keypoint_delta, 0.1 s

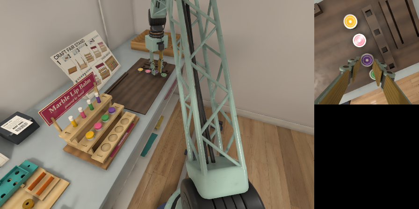R -4 585 955, 0 100 0, 82 0 57, 40. Base. Head -38 44. Camera 1443, 0 70 72, 100 0 0

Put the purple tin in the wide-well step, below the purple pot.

R497478460508500505492501494 B500500500
